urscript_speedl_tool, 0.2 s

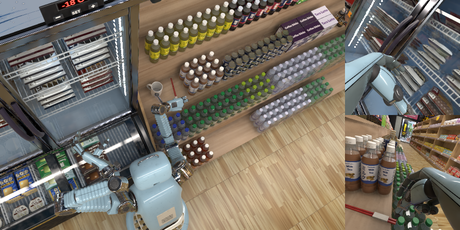R 251 1907 833, -6 90 44, 97 -5 23, 31, tips 16 66 127, 25 113 127, 7 113 127, -9 63 72, -20 61 63. L -206 1350 389, 17 23 96, 99 -2 -17, 108, tips 16 -23 126, 25 -155 127, 7 -155 127, -11 -156 122, -28 -156 103. Camera 2021, 11 93 35, 99 -11 0

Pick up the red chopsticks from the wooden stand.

speedl(in_tool([0.013, 0.008, 0.037, 0.05, -0.24, 0.01]), a=5) # right
rq_move(182) # right
set_thumb([0.000, 0.000, 0.000]) # right
set_index([0.000, 0.000, 0.000]) # right
set_middle([0.000, 0.000, 0.000]) # right
set_ring([0.000, 0.000, 0.000]) # right
set_little([0.000, 0.000, 0.000]) # right
speedl(in_tool([0.000, 0.001, -0.001, 0.00, 0.00, 0.00]), a=5) # left
rq_move(0) # left
set_thumb([0.000, 0.000, 0.000]) # left
set_index([0.000, 0.000, 0.000]) # left
set_middle([0.000, 0.000, 0.000]) # left
set_ring([0.000, 0.000, 0.000]) # left
set_little([0.000, 0.000, 0.000]) # left
